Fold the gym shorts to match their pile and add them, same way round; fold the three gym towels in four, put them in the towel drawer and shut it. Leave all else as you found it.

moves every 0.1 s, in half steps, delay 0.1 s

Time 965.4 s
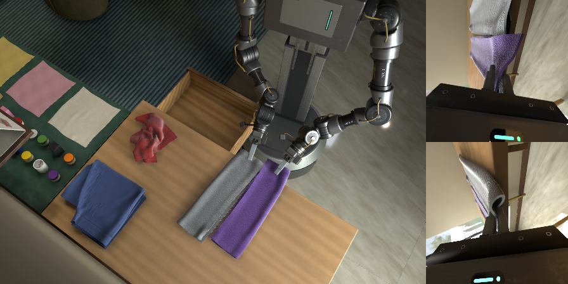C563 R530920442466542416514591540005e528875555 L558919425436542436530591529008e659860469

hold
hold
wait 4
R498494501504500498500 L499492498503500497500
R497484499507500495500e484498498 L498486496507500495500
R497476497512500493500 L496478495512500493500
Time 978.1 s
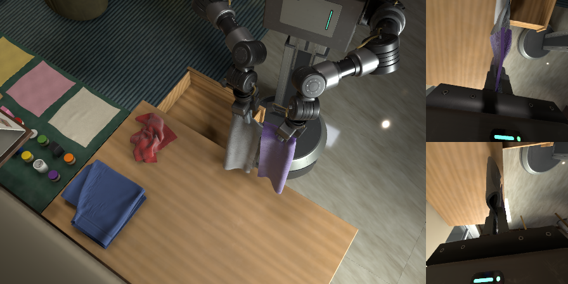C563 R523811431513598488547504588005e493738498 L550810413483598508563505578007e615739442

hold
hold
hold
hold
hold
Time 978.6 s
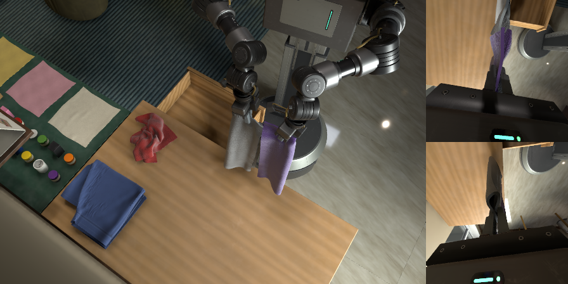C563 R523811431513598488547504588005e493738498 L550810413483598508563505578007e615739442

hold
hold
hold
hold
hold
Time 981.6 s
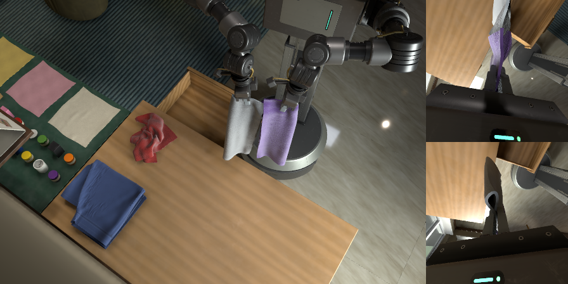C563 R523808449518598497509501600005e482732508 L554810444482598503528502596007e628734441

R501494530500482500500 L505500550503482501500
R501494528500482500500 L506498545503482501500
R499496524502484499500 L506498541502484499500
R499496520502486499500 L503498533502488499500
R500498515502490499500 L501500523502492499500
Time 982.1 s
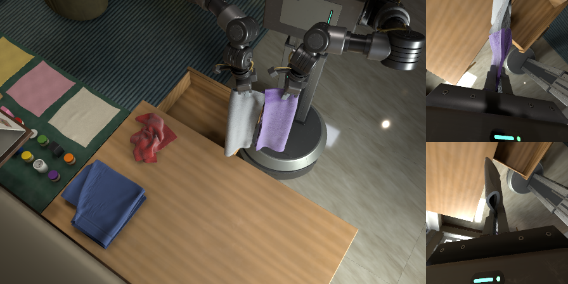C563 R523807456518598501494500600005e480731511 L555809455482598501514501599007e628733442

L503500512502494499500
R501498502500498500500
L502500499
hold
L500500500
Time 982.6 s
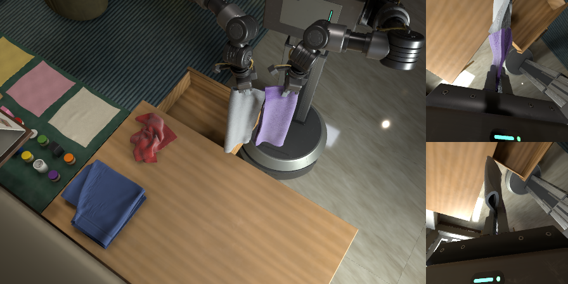C563 R523806457518598501492500600005e479731512 L555810457482598502512501599007e628733442

hold
hold
R500500500 L498500501
hold
hold
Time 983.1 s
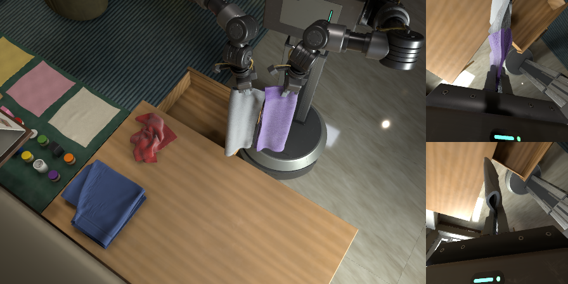C563 R523807457518598501492500600005e480731512 L555810457482598502512500599007e627733442

hold
hold
B500500498
B500500490
B500500476
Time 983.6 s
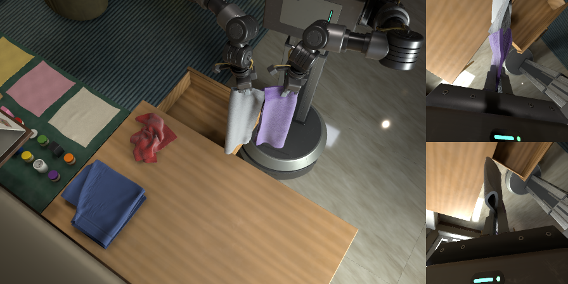C563 R521807458518598501494500600005e479731513 L554810457482598502514500599007e626733441

R497500503 B500500461
L495498502 B500500449
B500500439
R496498505 L496500505 B500500431
R498498504500502500500 B500500427
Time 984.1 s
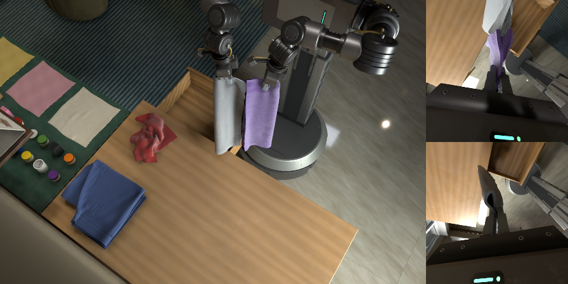C563 R502807475518598498512500599005e471731537 L534810468483598505531500595007e602733438

L501498502498502501500 B500500425
B500500425
L501498502 B500500429
B500500437
B500500447
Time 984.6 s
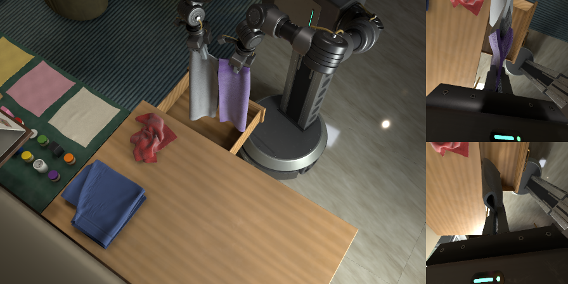C563 R482807503517598493538500592005e469731571 L511810488484598509556501583007e569733441

B500500457
R504498495 L505500497 B500500471
B500500484
R505500494 L504500495
R503500495
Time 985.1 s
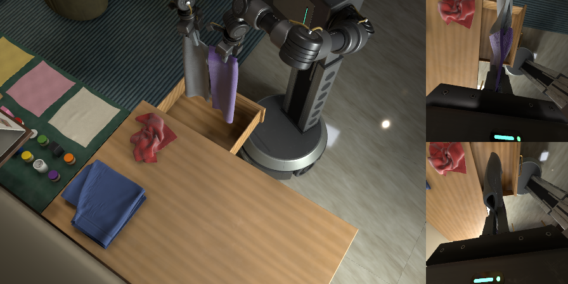C563 R477807514516598491547500588005e470731583 L504810496485598511563501577007e557733444

hold
hold
hold
hold
hold
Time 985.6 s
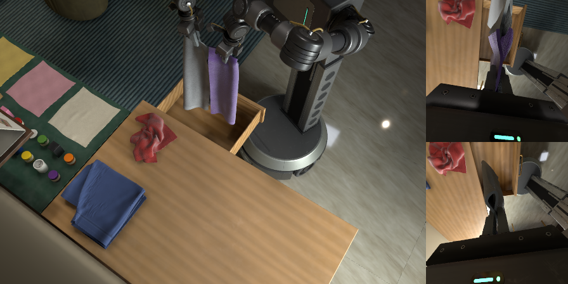C563 R477807514516598491547500588005e470731583 L504810496485598511563501577007e558733444

hold
hold
hold
R503506502 L503506502
R504512505 L504512505
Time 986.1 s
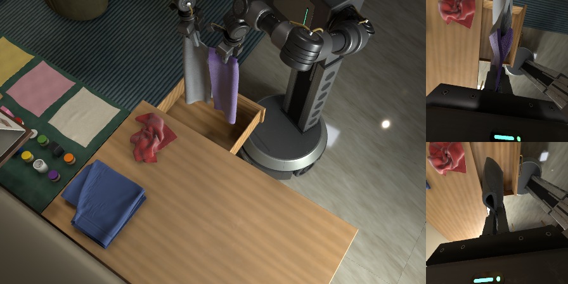C563 R478807514516598491547500588005e470731583 L505810496485598511563501578007e557733444

R504520508 L505520506
R507526510 L509528509
R509532511 L510532510
R511534513 L511534513
R511534515498500499500 L512536514
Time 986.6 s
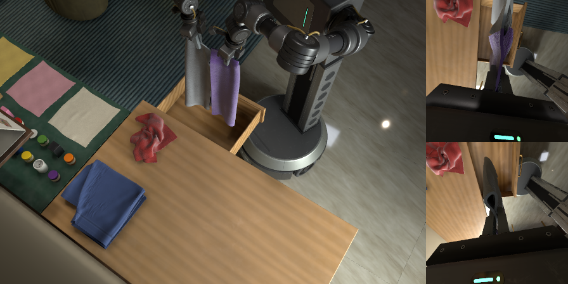C563 R480814516516598491547500588005e467735584 L507817498485598511563501577007e555737443

R510534517 L511536515500500500500
R510534517 L511534515
R510534517 L513536516
R512534518 L512536518
R512534518 L512534518
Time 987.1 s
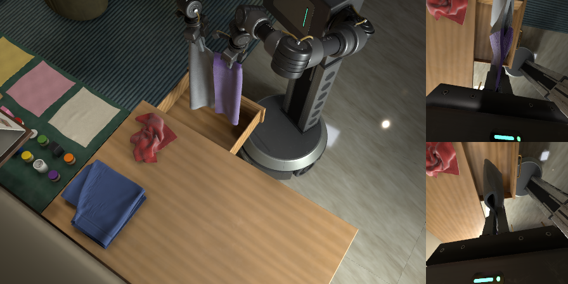C563 R483824521516598491547501588005e463741587 L510828503485598511563501578007e551743444

R512534518 L512532518
R513534519e493514507 L513532519e486514510
R513532519 L513534519
R513532519 L513534519
R513532519 L513532519
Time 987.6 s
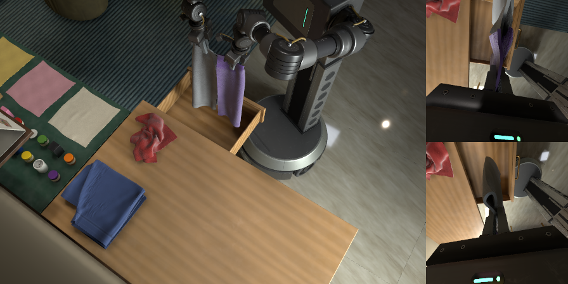C563 R486832525516598491547501588005e460746590 L513836507485598511563501578007e546748446

R512532518 L513532519
R512532521 L513532519
R512532521 L513532519
R513532519 L515532520
R513530519 L515532520
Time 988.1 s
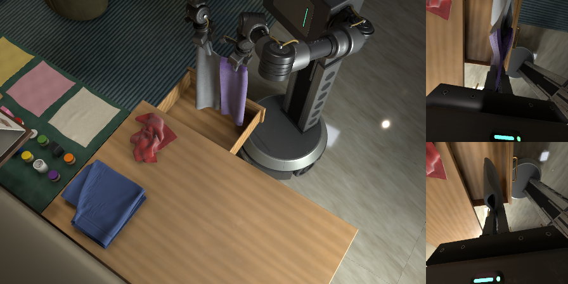C563 R489841530516598491547501588005e458752591 L516844512485598511563501578007e541755450

R513528519 L512528518
R512524518 L512526518
R510520514 L510520514
R507514510 L507514510
hold
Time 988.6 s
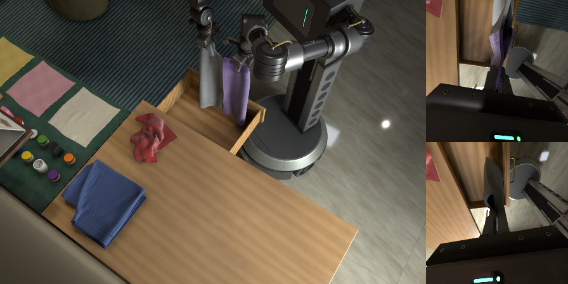C563 R492847534516598490547501588005e456756593 L519851517485598511563501578007e538759453

hold
hold
hold
hold
hold
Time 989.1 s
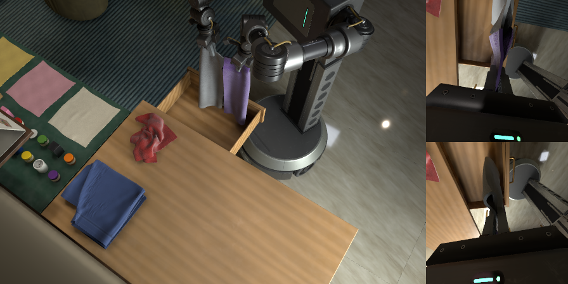C563 R492847534516598491547501588005e456756593 L519851516485598511563501578007e538759453

hold
hold
hold
hold
hold
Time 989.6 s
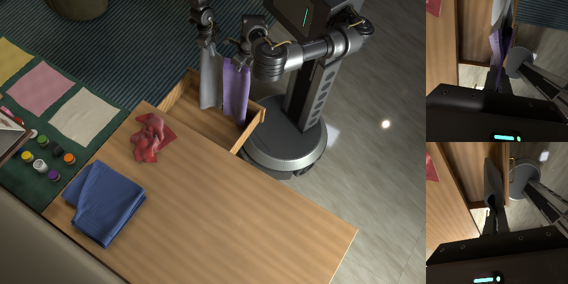C563 R492847534516598491547501588005e456756593 L519851516485598511563501578007e538759453

hold
hold
hold
hold
hold
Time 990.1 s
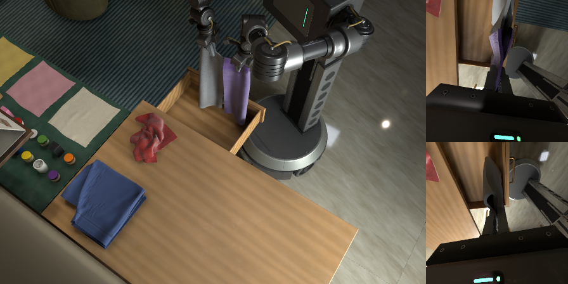C563 R492847534516598491547501588005e456756593 L519851516485598511563501578007e538759453

hold
hold
hold
hold
hold
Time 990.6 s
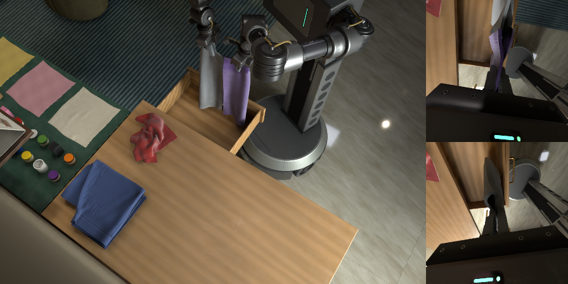C563 R492847534516598491547501588005e456756593 L519851516485598511563501578007e538759453

hold
hold
hold
hold
hold
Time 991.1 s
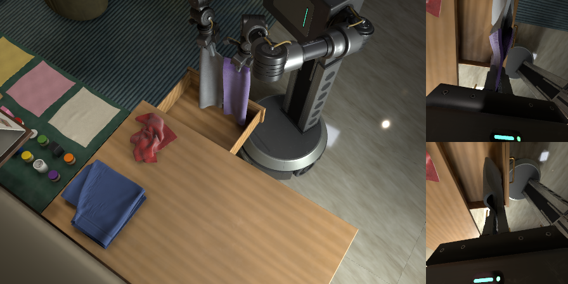C563 R492847534516598491547501588005e456756593 L519851516485598511563501578007e538759453

hold
hold
hold
hold
hold
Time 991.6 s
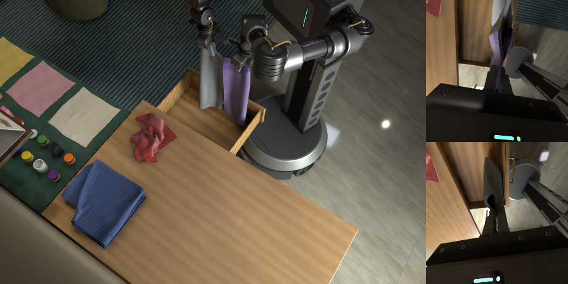C563 R492847534516598491547501588005e456756593 L519851516485598511563501578007e538759453

hold
hold
hold
hold
hold
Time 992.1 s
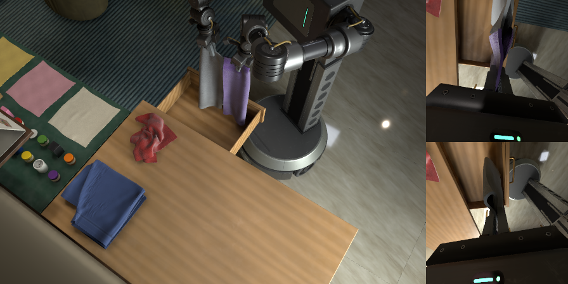C563 R492847534516598491547501588005e456756593 L519851516485598511563501578007e538759453

hold
R500506500 L500508500
R500514497 L501516498
R496522495 L499522494
R493524490 L495524489
R487524481 L488524479
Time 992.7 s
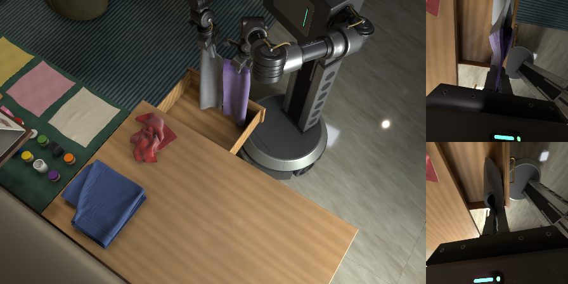C563 R491851534517598491547501588005e456759591 L519854516485598511563501578007e537763452

R484524471e503510475 L482522473e508514481
R480522469 L480520469
R480520469499500502500 L481522467
R480520469 L480522469
R482522470 L481522472
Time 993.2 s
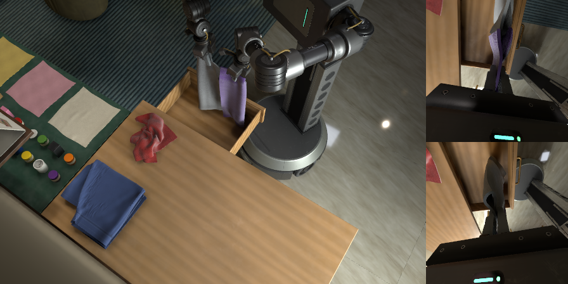C563 R487857526516598491546501589005e456763585 L514860508485598511563501578007e540768447

R481524472 L482522473
R482524473 L484524471
R484526474 L484526474
R484528474499500502500 L484528474497500500500
R483528476 L486530475
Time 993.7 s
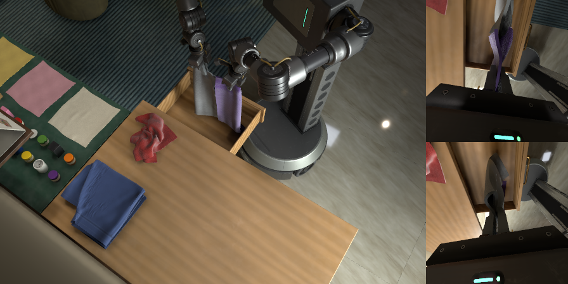C563 R482863519516598491546501589005e457769579 L509867501485598511563501578007e542774443

R483528476499502502500 L485530477
R485530477499502502500 L485530477
R486532475 L484530474499502502500
R486530475496500502500 L486530475e502514497
R486528475 L486530475498500503500e500514497
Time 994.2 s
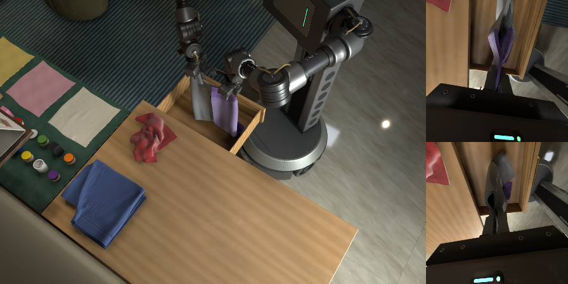C563 R477872512515598489547502588005e458775573 L504876494484598510563502578007e543779441

R485528477496500502500 L486528475496500502500
R483530478 L485530477
R485532477 L486532475
R486530475498502503500 L486530475498500503500
R485530477 L486530478
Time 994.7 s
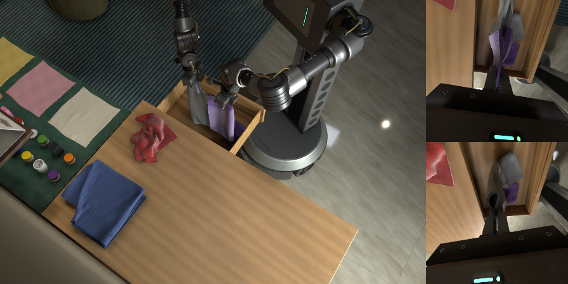C563 R473880506514598488547504588005e460781568 L500884488483598508563505578007e544785440

R486532478496500502500 L486532478496502502500
R486532478496500502500 L486532478
R485532480496500502500 L485532480496500502500
R486532478 L486530478
R486530478496500502500 L488532479
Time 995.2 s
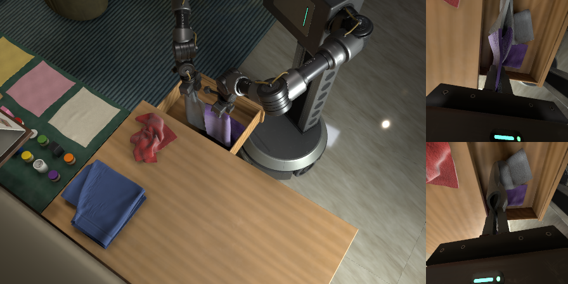C563 R470888501513598486546507588005e463788563 L497891483482598505563507578007e544791440

R488530479 L488530479498502503500
R490526483498502503500 L490526483496502502500
R492520487 L492520487
R494514491 L494514491
R495508497497500500500 L496508495499500502500
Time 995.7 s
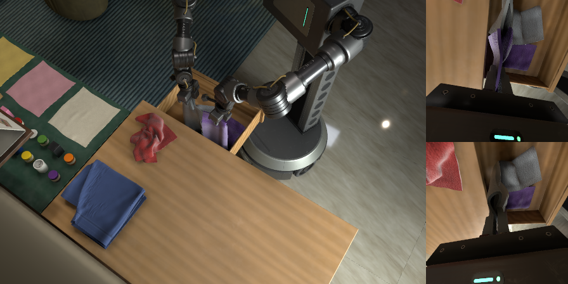C563 R467895496511598484547509588005e466793559 L494898478481598504563509577007e544795441

hold
hold
L502498501
hold
hold
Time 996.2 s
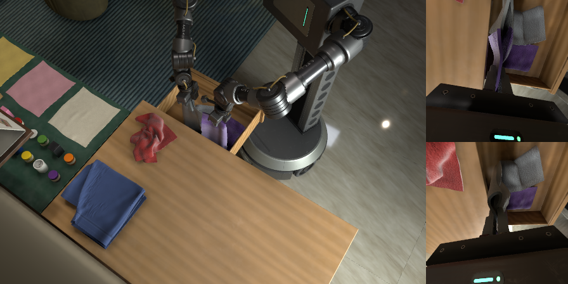C563 R467896496511598483546510588005e466794559 L494899478481598504563509577007e544796441

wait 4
R503492502 L502492504
R505484506500500500500 L505484506e494482501
R508476513e490474507 L506476512500500500500
R511470515503500500500e492468511 L510470517501500498500
R512462518504500498500 L513464519
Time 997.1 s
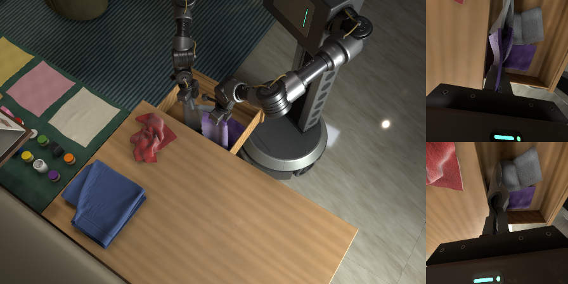C563 R468891498511598484546509588005e464789561 L495894480481598505563508577007e544791441

R517462522 L515462520501500498500
R515458520501500498500 L512458521503500500500
R515460523502500497500 L514462525504500498500
R515462523 L515462523
R515460523504500498500 L515460523502502497500
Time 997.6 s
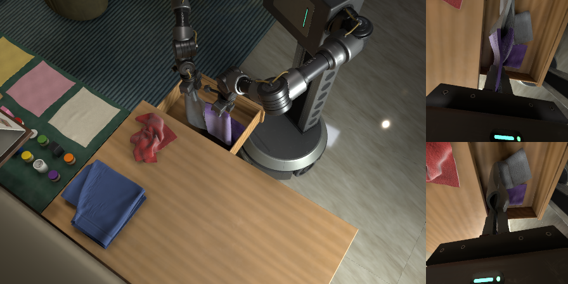C563 R471882503513598486546506588005e461782567 L498886485482598507563506578007e544785440

R516464526504502498500 L515462523502502497500
R516462526504502498500 L516464526504500498500
R516464526504504498500 L518464527504500498500
R516464526504504498500 L518464527
R519464525504504498500e494470518 L518464527502502497500e497470505
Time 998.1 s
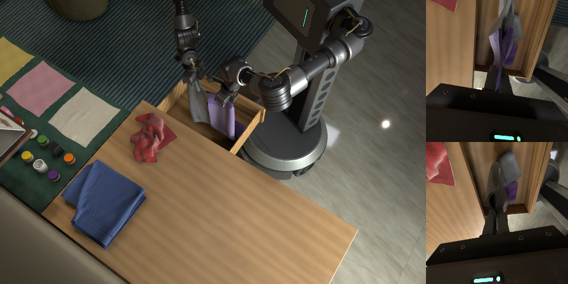C563 R476872510515598489548502587005e459775572 L503875492484598510563503578007e544779440

R519464528504504498500e495466521 L519464528504500498500e495470507
R519464528505506496500 L518464530504500498500
R518466530 L519466528505500496500
R518466530502504497500 L519466528
R519466528503506495500 L518468530505502496500
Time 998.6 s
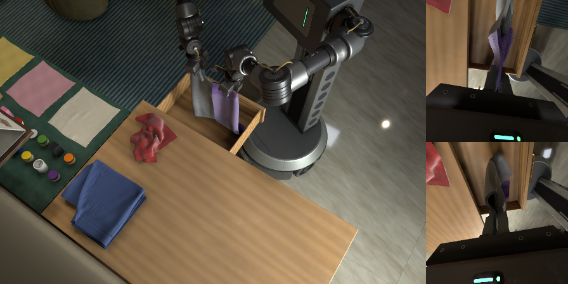C563 R481863517516598491552499586005e457768578 L508866500486598513562499578007e543773441

R519464528505506496500 L520466531505502496500
R518462530506506495500 L521462529506500495500
R521462529506506495500 L521462529506500495500
R521462529506508495500 L520462531506500495500
R521464532506508495500 L521464532506500495500
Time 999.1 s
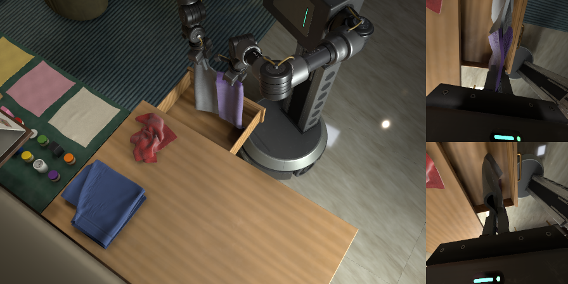C563 R486854524520598494556494583005e457762584 L512857507489598517563494578007e543767443

R519468533506508495500 L521468532508500496500
R523476533506506495500 L521476532508502496500
R523484533506508495500 L522484535508502496500e496490509
R523490536510510493500 L525490537510500493500
R524494539513510489500e497494518 L526496540514500490500
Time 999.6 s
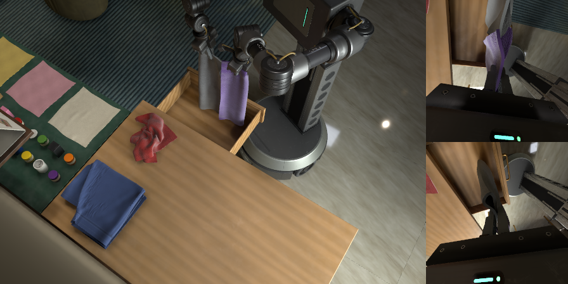C563 R492847534524597498562486578005e456759590 L519851516494597524562486577007e542764445

R525496537511510488500 L524498539514500490500
R525498535511508488500 L523498533513500492500
R519500528509506491500 L519498528510500493500
R514500522506506495500 L515498520509500494500
L509500511
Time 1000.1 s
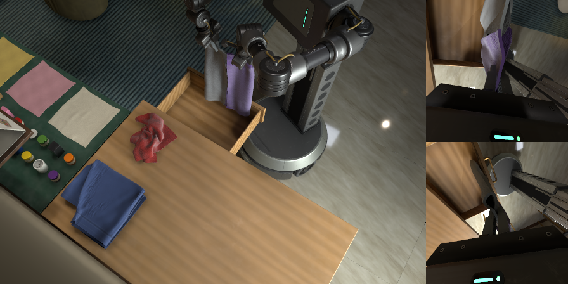C563 R497847542532595504565475572005e455760594 L524850524500595532561475575007e541768445

R503498502502500497500
L500500500
hold
hold
hold
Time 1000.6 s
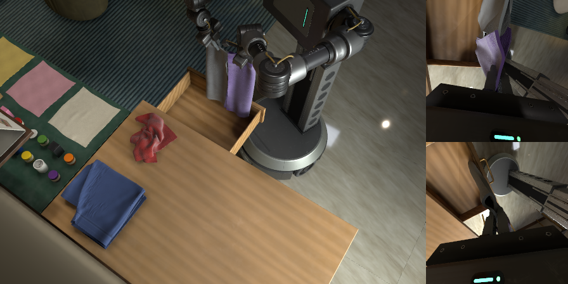C563 R497847542533594505565473571005e455760594 L524850525500594534561473575007e541768445

hold
hold
hold
hold
hold
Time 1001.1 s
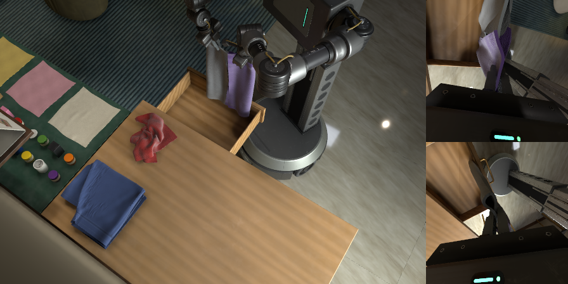C563 R497847542533594505565473571005e455760594 L524850525500594534561473575007e541768445

hold
hold
hold
hold
hold
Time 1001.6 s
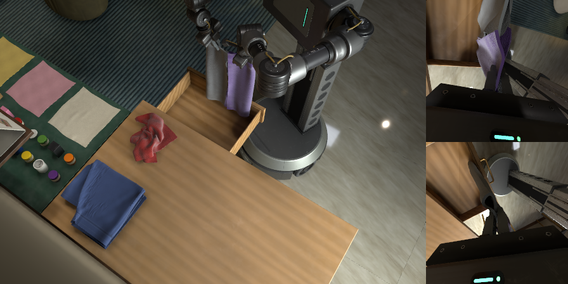C563 R497847542533594505565473571005e455760594 L524850525500594534561473575007e541768445

hold
hold
hold
hold
hold
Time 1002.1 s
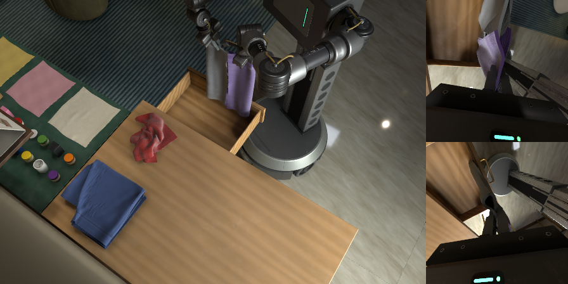C563 R497847542533594505565473571005e455760594 L524850525500594534561473575007e541768445

hold
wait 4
R500506503 L502506501
R500514503 L502514501
R502524501 L502524501
R498528499 L500528500500500500500
